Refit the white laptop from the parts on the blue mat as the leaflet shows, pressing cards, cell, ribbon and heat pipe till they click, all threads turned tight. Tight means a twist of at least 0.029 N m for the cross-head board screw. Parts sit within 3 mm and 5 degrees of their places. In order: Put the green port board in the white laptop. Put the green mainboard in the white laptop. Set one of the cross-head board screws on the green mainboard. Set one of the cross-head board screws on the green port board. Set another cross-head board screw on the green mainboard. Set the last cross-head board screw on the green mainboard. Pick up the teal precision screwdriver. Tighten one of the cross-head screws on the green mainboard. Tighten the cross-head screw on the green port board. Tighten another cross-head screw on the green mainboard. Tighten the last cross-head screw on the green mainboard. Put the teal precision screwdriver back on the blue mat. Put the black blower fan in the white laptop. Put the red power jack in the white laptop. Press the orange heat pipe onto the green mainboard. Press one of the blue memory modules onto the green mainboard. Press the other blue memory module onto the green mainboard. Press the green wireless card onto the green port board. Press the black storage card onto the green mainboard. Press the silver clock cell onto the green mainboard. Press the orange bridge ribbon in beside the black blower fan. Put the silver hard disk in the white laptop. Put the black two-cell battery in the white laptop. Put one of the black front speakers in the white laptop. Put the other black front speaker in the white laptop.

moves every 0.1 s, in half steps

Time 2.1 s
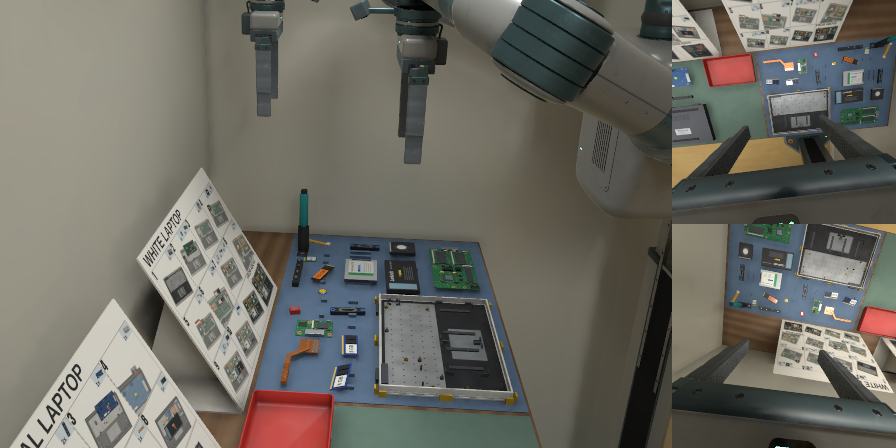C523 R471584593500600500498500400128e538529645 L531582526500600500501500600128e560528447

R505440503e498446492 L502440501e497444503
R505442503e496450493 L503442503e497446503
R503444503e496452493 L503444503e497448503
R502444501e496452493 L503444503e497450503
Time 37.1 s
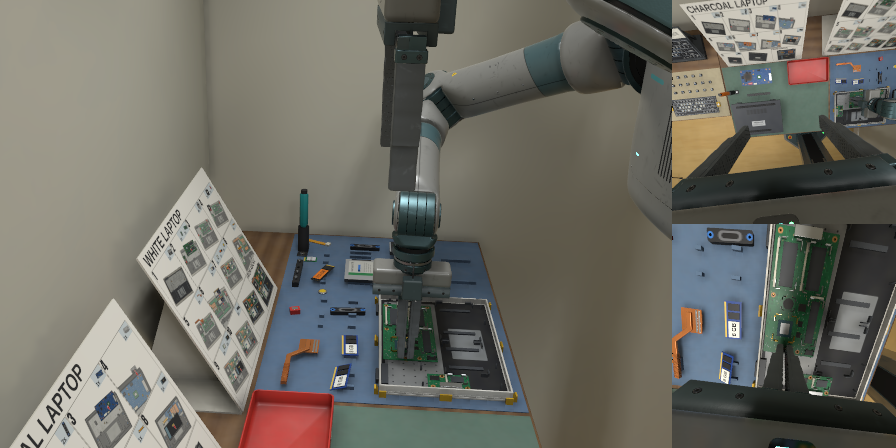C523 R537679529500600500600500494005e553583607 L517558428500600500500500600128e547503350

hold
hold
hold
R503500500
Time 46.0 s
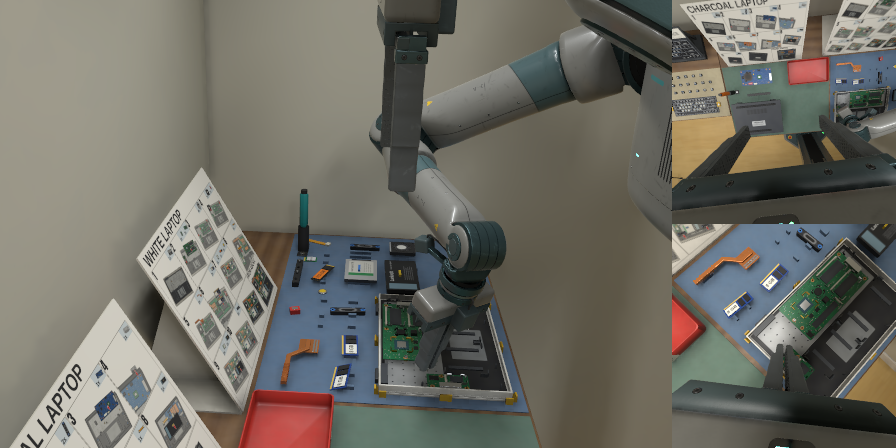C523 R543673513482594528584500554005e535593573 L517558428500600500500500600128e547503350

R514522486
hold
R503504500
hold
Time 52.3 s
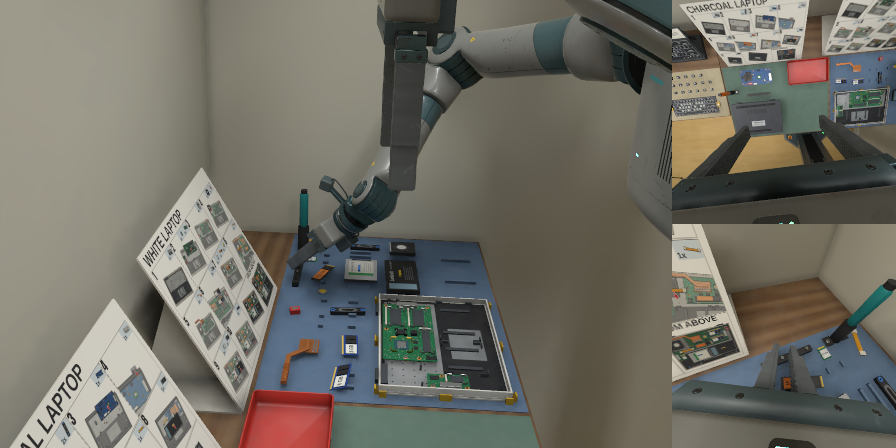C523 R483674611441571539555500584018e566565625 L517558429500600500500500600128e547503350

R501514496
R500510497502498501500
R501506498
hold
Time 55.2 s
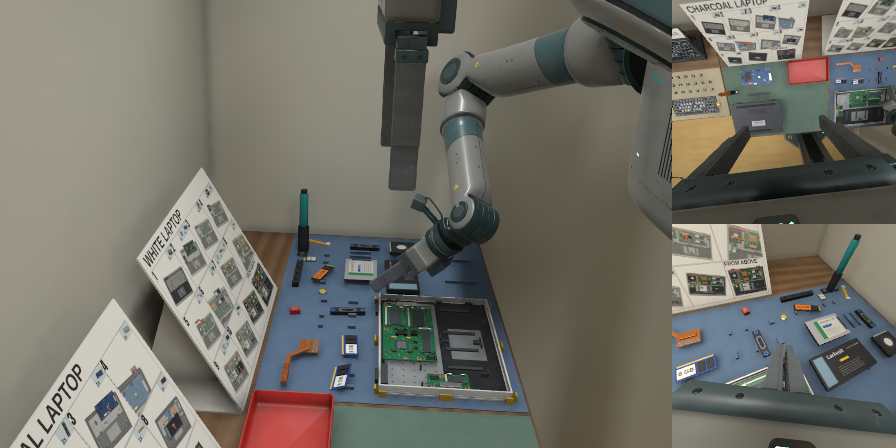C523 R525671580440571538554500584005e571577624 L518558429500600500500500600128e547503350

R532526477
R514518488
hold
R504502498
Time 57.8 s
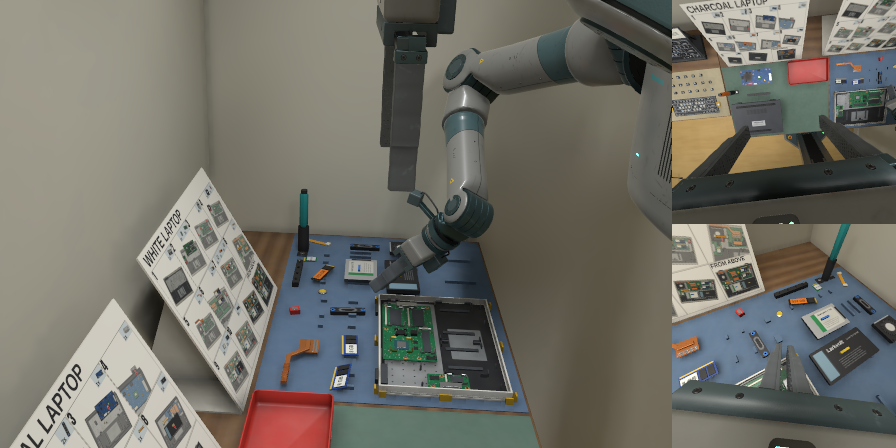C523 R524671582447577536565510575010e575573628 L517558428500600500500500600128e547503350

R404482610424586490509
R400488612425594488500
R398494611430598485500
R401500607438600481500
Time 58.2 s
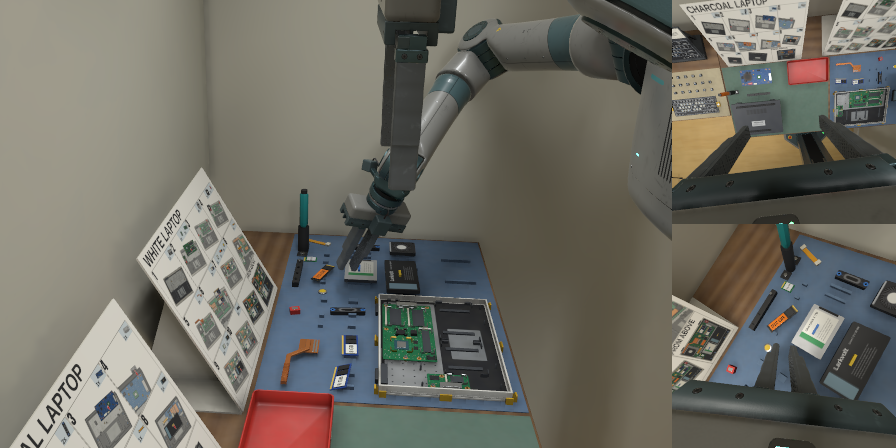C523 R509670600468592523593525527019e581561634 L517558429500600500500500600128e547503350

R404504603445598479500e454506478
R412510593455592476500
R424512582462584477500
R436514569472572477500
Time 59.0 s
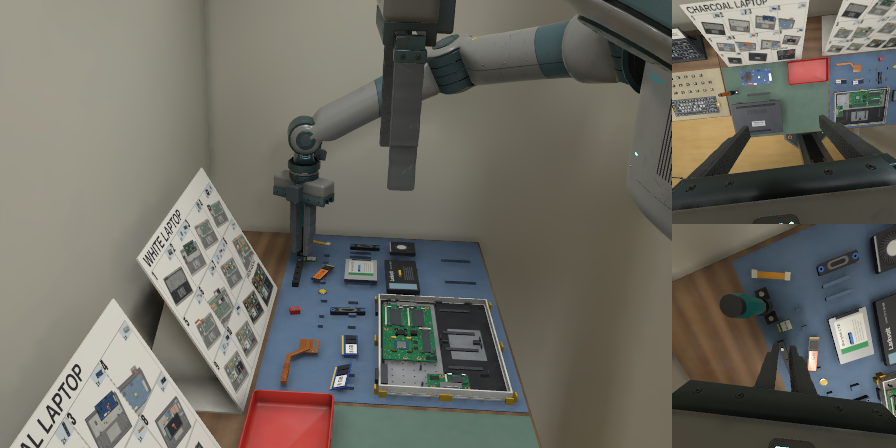C523 R487675624500600499585500447019e563568622 L517558429500600500500500600128e547503350

hold
R502500501
hold
R503498500500500500500
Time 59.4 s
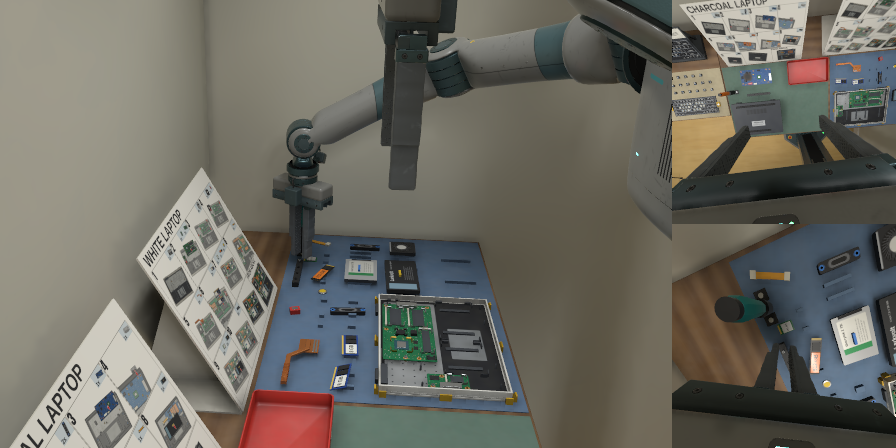C523 R487677625500600500584500445019e562569621 L518558429500600500500500600128e547503350

hold
hold
R503498497500500500492
R503502497
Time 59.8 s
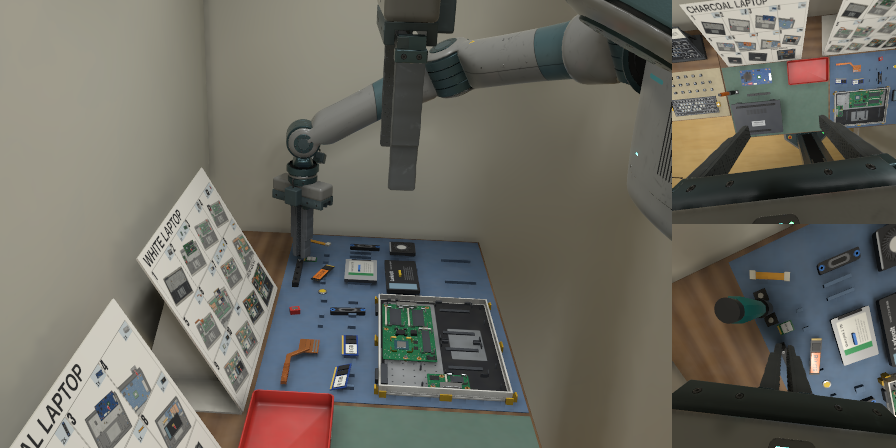C523 R487677625500600500584500445010e562569621 L517558429500600500500500600128e547503350

R501508498
R500512497
R500510497
R503506497
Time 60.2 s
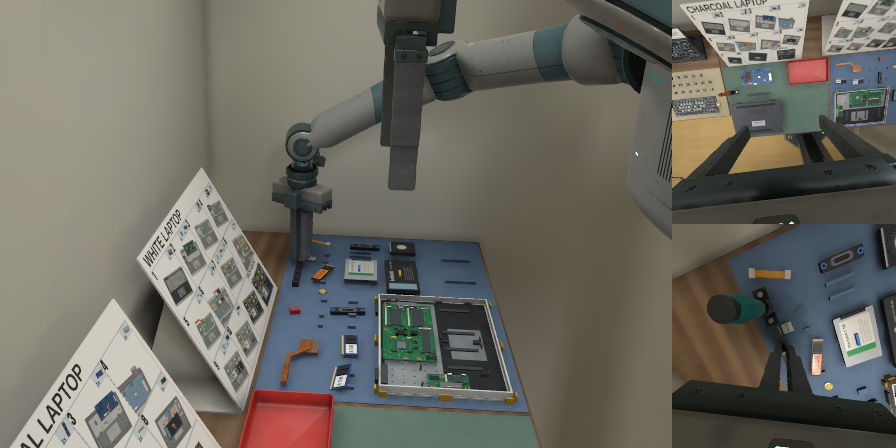C523 R486679625500600500584500445011e562570620 L517558429500600500500500600128e547503350

hold
hold
hold
R501498498500500500503
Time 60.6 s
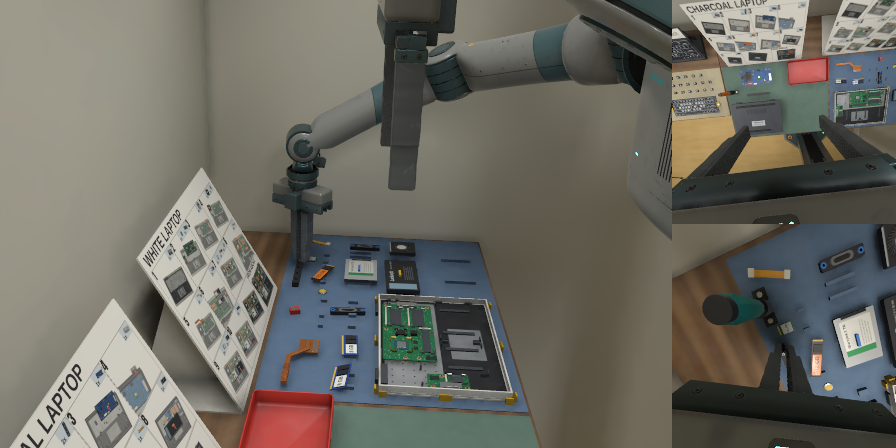C523 R487679625500600500584500445013e562570620 L517558429500600500500500600128e547503350

hold
R501498498500500500495
hold
R503496497500500500495
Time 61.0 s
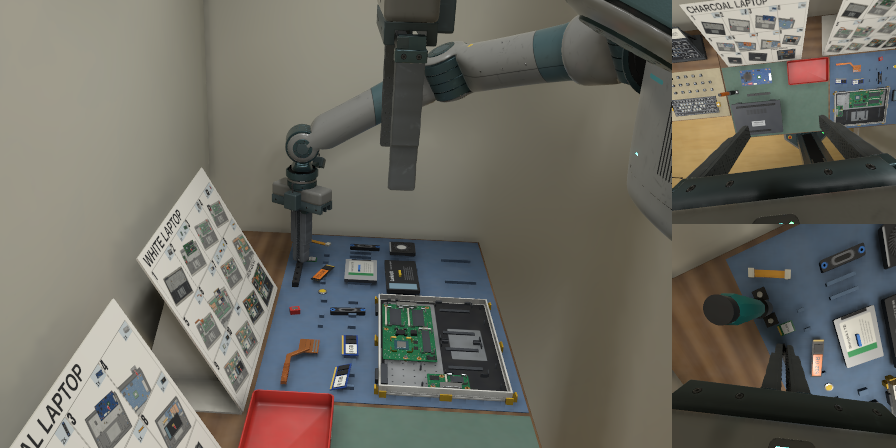C523 R486679625500600500584500445007e561570620 L517558429500600500500500600128e547503350

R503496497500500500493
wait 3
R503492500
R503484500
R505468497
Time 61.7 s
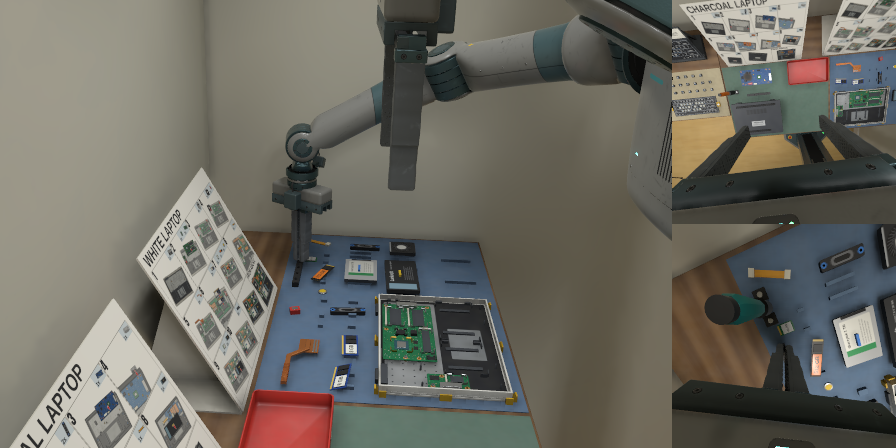C523 R486679625500600499584500445005e562570620 L517558429500600500500500600128e547503350

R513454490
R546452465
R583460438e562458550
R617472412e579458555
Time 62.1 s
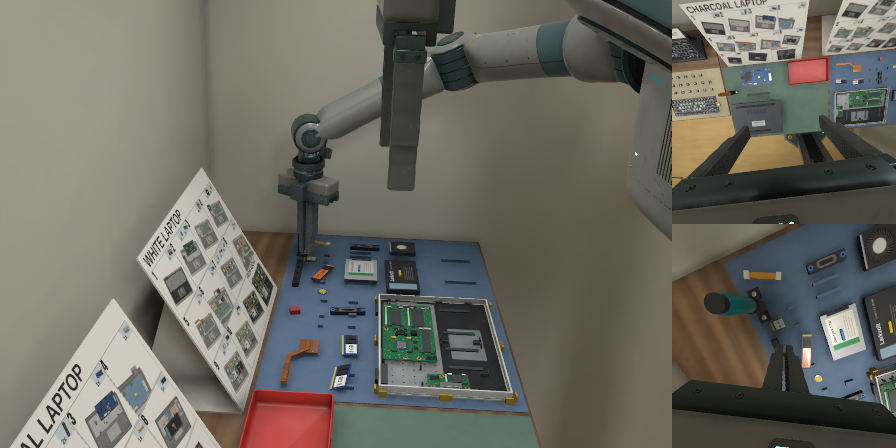C523 R490673622500600500584500445006e568565626 L517558429500600500500500600128e547503350

R637476397
R646482389498500499500
R650488387
R651498385
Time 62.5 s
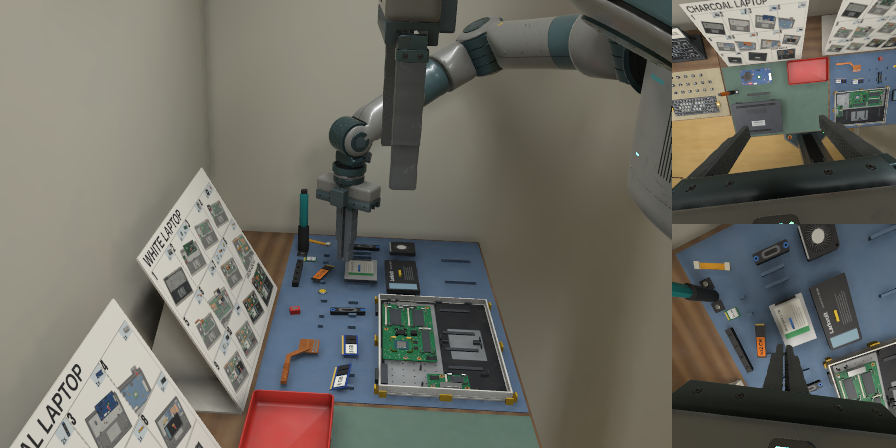C523 R510670607499600501584501445005e582559634 L518558429500600500500500600128e547503350

R651504385
R650512387
R645516390e528510507
R629520401e513512503
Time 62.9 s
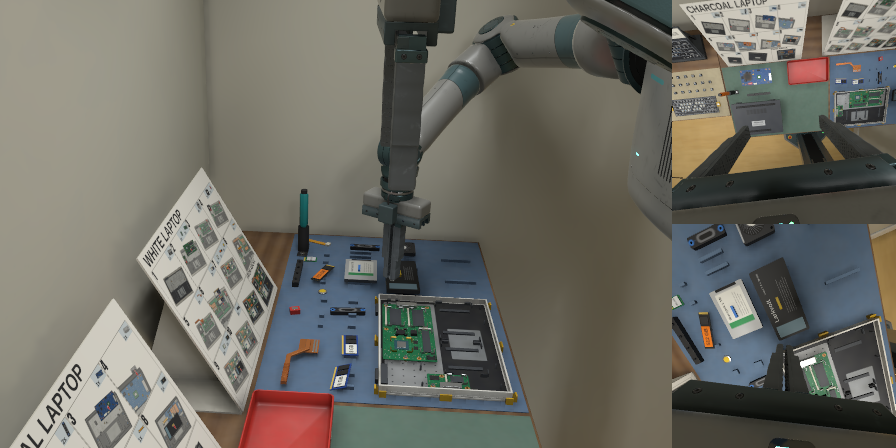C523 R534671589500600501584501445005e590560637 L517558429500600500500500600128e547503350

R610520414e504518498
R577522439
R549526462
R522522482
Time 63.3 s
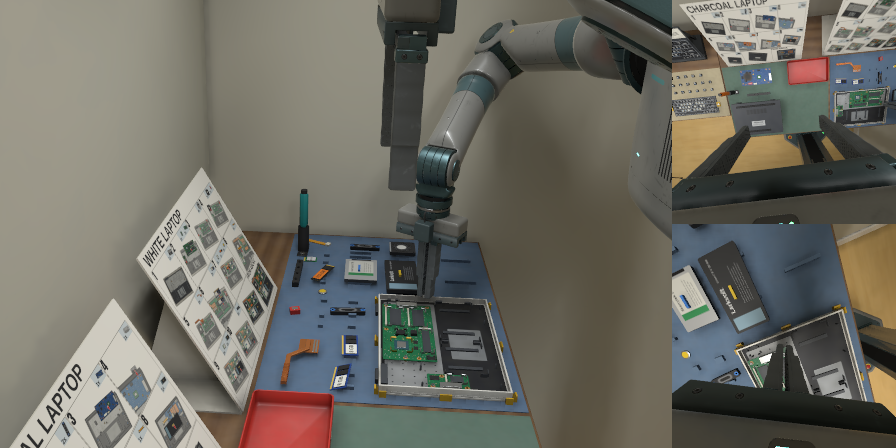C523 R551674577500600500584500445005e591563637 L517558429500600500500500600128e547503350

R511514493
R504504498
hold
hold
R503502500
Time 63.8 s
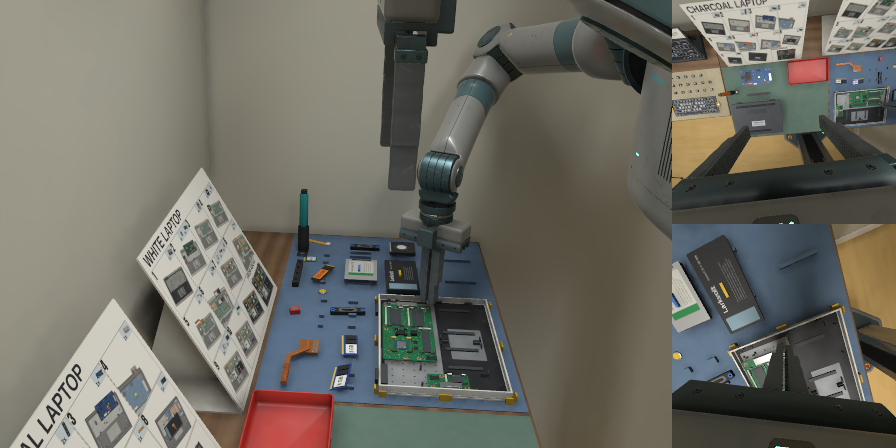C523 R552677576500600500584500445005e590564636 L517558429500600500500500600128e547503350

R503506500
R501508498
R501508498
R501508498
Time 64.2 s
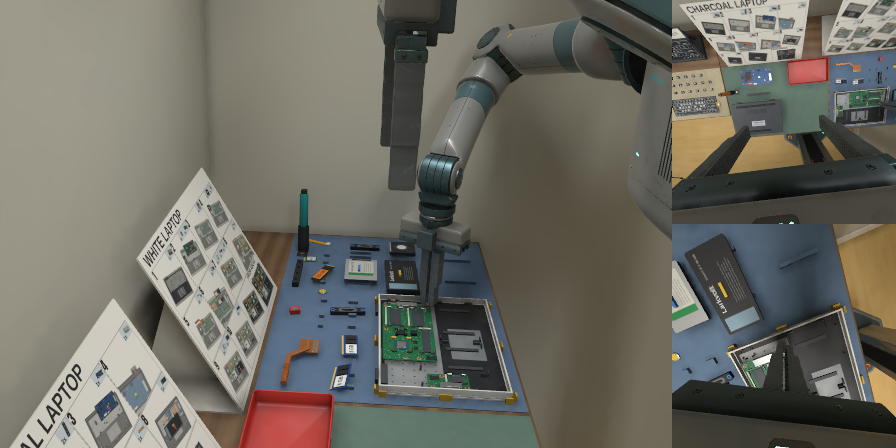C523 R552678576500600500584500445005e590564636 L517558429500600500500500600128e547503350

R503506500
R501506498
R501504498
hold
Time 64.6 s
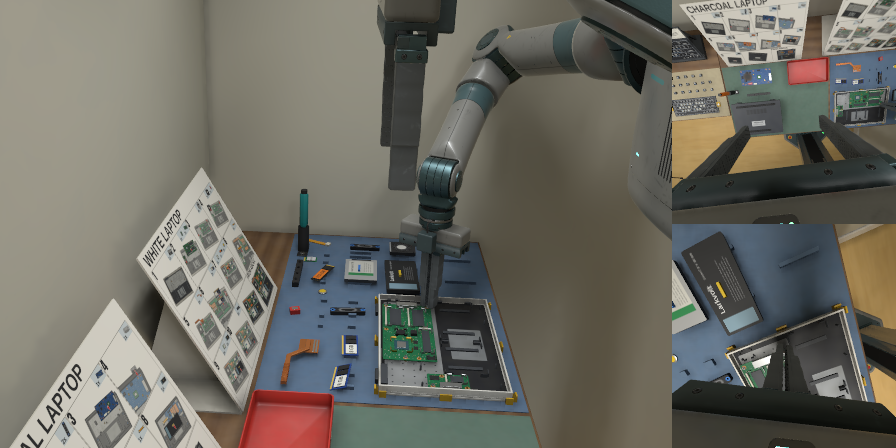C523 R552679576500600500584500445005e590565636 L517558429500600500500500600128e547503350

R501500498
hold
hold
R501498498502500501510
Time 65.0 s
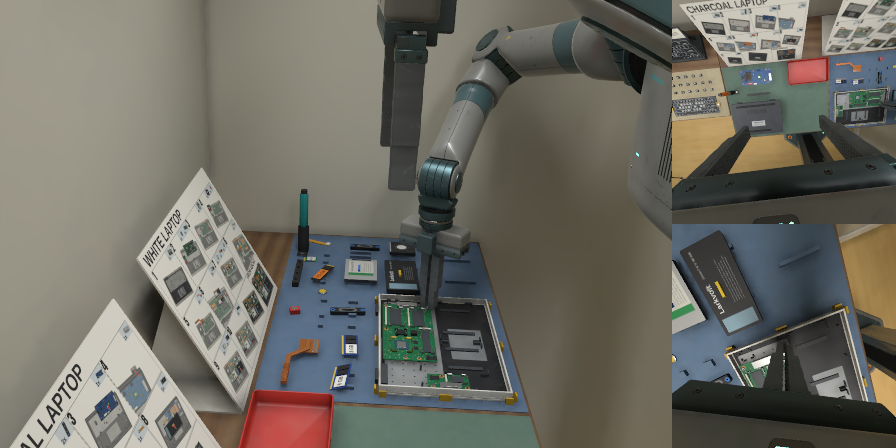C523 R552680576500600500584500445005e590565636 L517558429500600500500500600128e547503350

R501498498502500501505
R501488498
R501470498500500500500
R489444514500506500500
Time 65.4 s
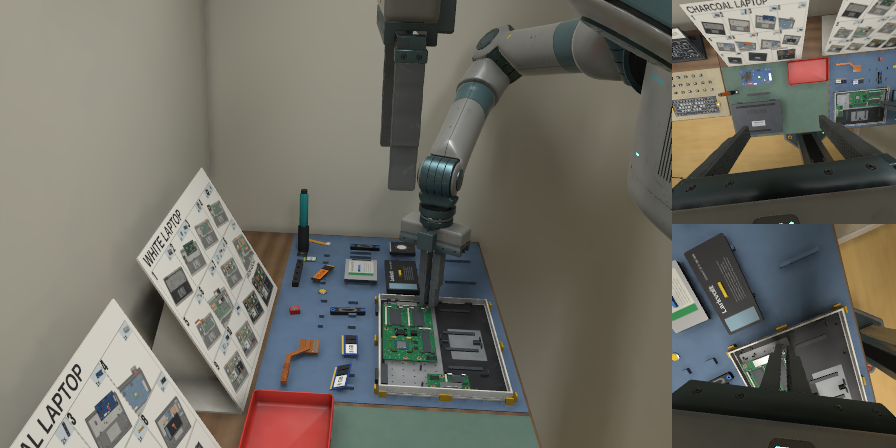C523 R552678576500600500584500445010e590565636 L517558429500600500500500600128e547503350

R467418538500516500500
R442402566500528500500
R422396584500538500500
R411396598500542500530
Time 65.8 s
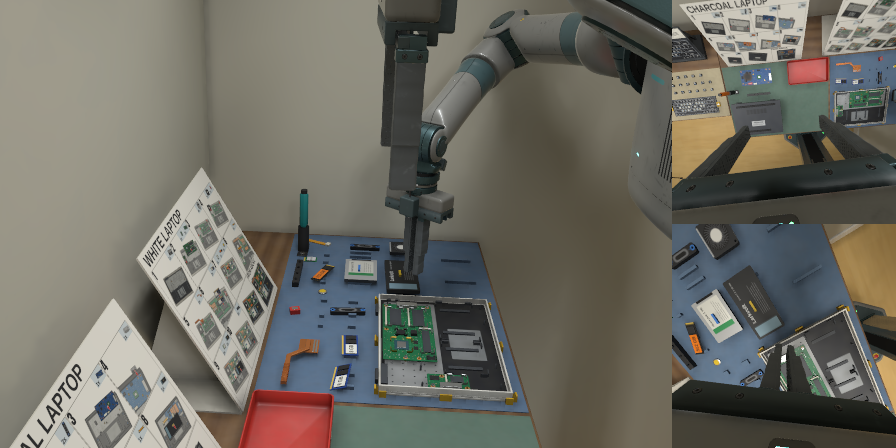C523 R543663586500600500574501433010e595557639 L518558429500600500500500600128e547503350

R404398603500546500500
R402402606500546500500
R398412608500548500500
R396424614500550500500
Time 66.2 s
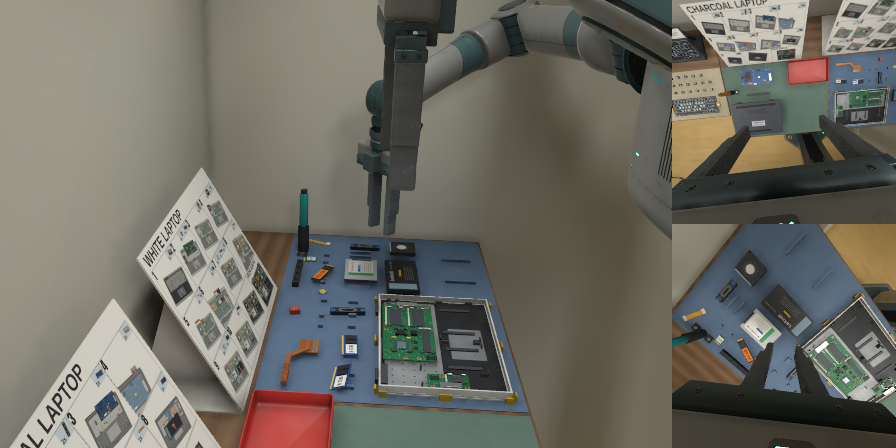C523 R526648603500600500555500416040e598551640 L517558429500600500500500600128e547503350

R392436618500552500500e461488491
R388450623502552501500e443496485
R384464625502554501500e425498478
R385480623502554501500e413508471
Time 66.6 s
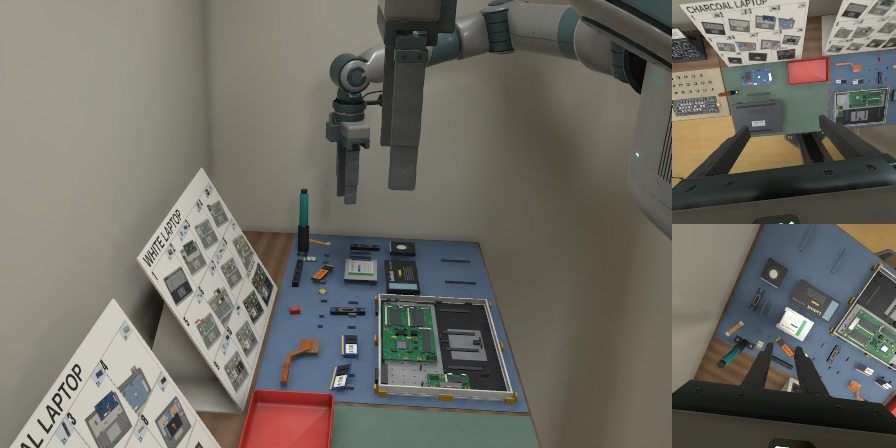C523 R508641623500600499528499404040e590550639 L517558429500600500500500600128e547503350

R389492619502552501500
R401498608503548503500
R416502592504540501500
R438504571504532501500
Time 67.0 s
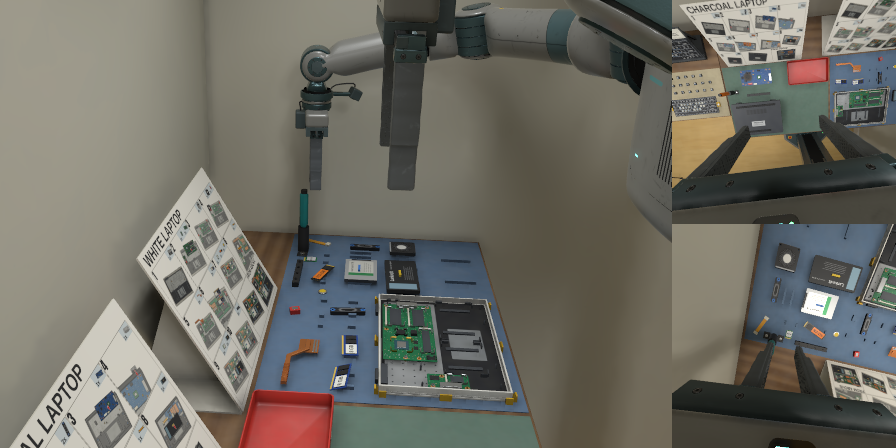C523 R493640638500600498505498400040e576552633 L517558429500600500500500600128e547503350

R457502550504522501500
R476502530
R489500514
hold
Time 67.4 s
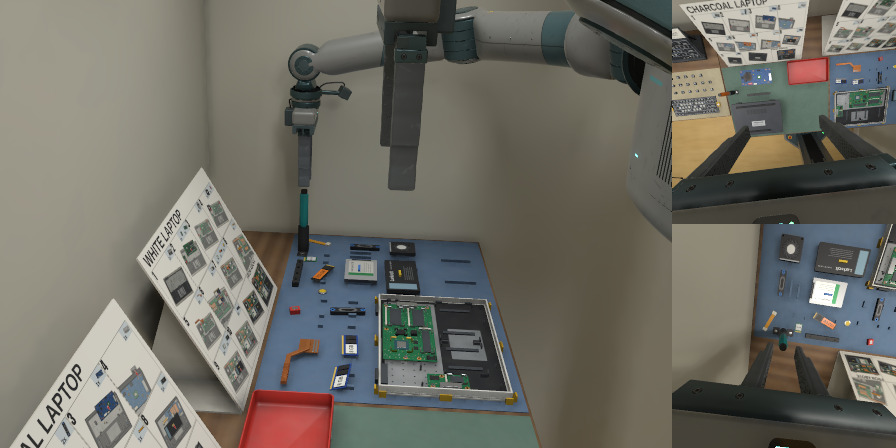C523 R487641645500600500495500400040e569554629 L517558429500600500500500600128e547503350

R500498500502502501500
hold
hold
R503518500
R503540500500500500490
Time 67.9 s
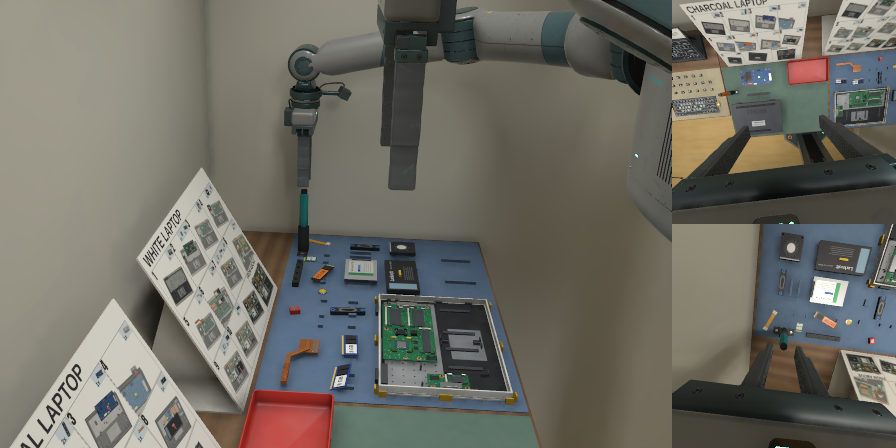C523 R487641645500600500494500400040e569554629 L517558429500600500500500600128e547503350

R503568500
R501586498
R504598498
R504596498
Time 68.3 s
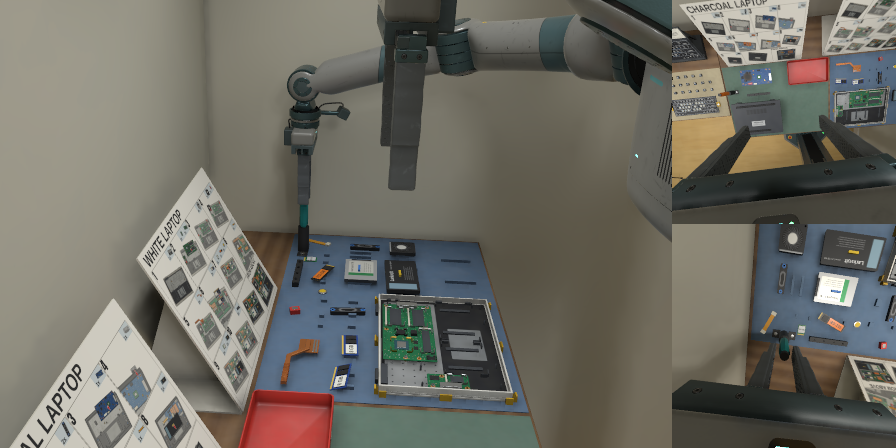C523 R487654645500600499494499400030e566560626 L517558429500600500500500600128e547503350

R503578497
R504556498e475528477
R503530497e483516483
hold
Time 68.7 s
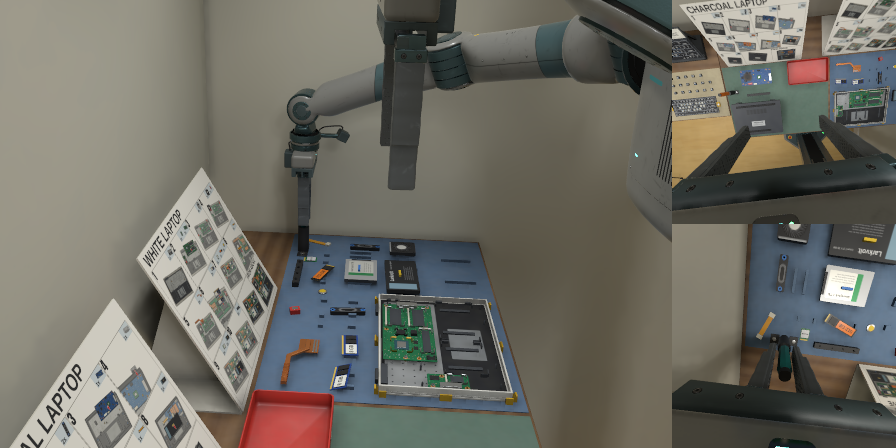C523 R487665645500600499494499400030e563566623 L517558429500600500500500600128e547503350

hold
R501498498503500500471
hold
hold
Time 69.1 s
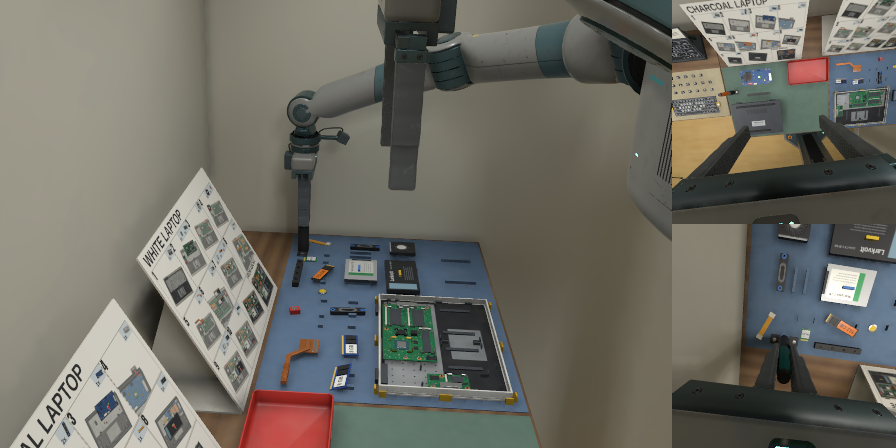C523 R487666645500600500494500400019e563566623 L517558429500600500500500600128e547503350

R503496497500500500500
hold
hold
R503496500
hold
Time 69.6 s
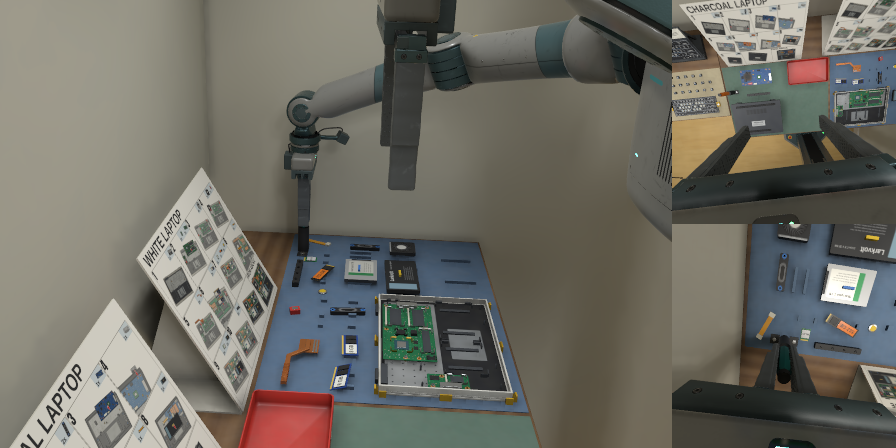C523 R487666645500600500495500400019e563566623 L517558429500600500500500600128e547503350

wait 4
R503496497
hold
hold
hold
R503474497
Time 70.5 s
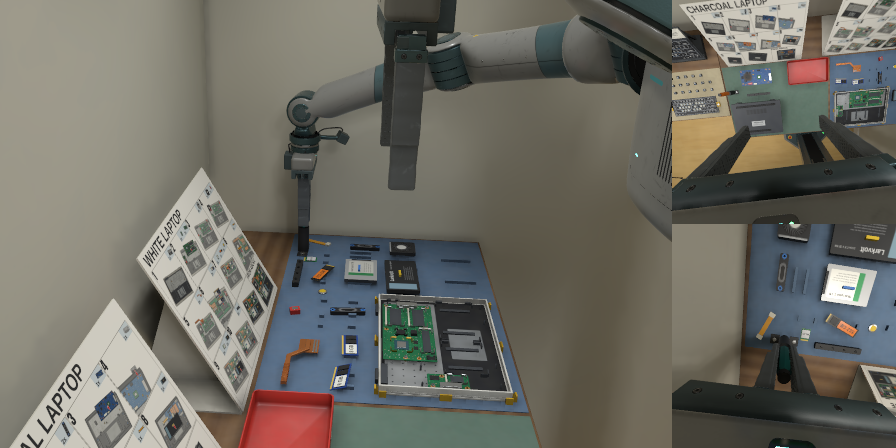C523 R487666645500600500495500400019e563566623 L517558429500600500500500600128e547503350

R503448497
R503402497500498500500
R508374491500490500500
R521390471500458500500
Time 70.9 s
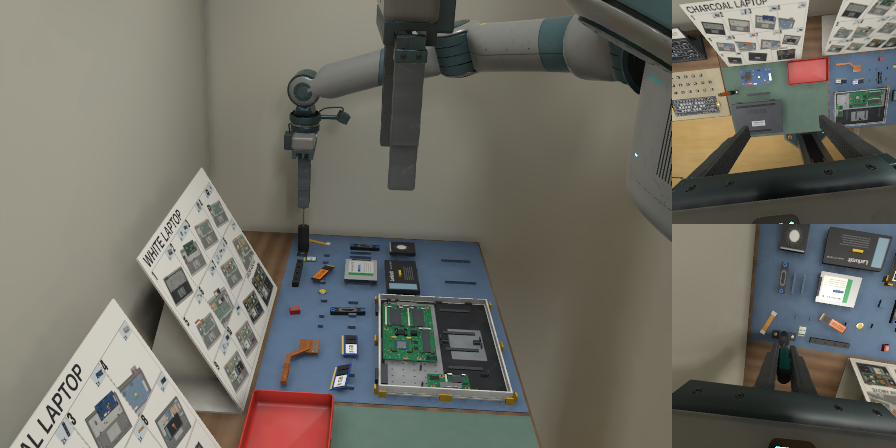C523 R487654645500600500496500400019e567560626 L517558429500600500500500600128e547503350

R535432446500420500500e543460532
R548472428498392499500e544474528
R551492418498378499500
R553500415498374499500
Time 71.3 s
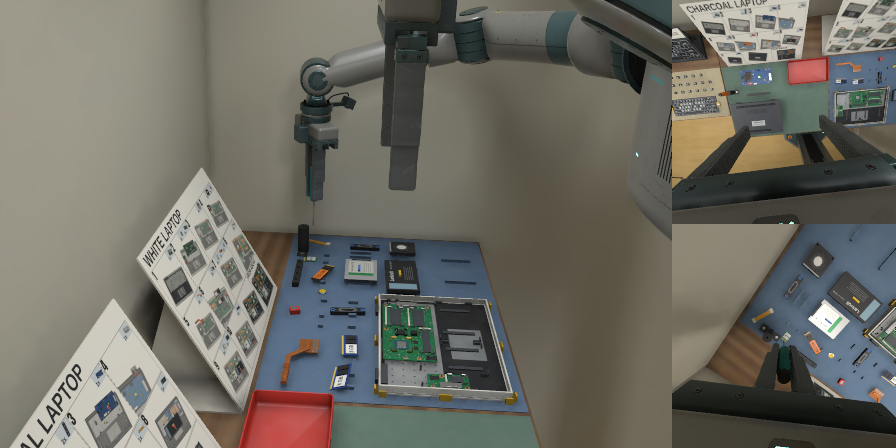C523 R493646636500600501544501410019e575554632 L518558429500600500500500600128e547503350

R553502415498372499500
R555502416498372499500
R555504416498374499500
R553506415498374499500e521494509
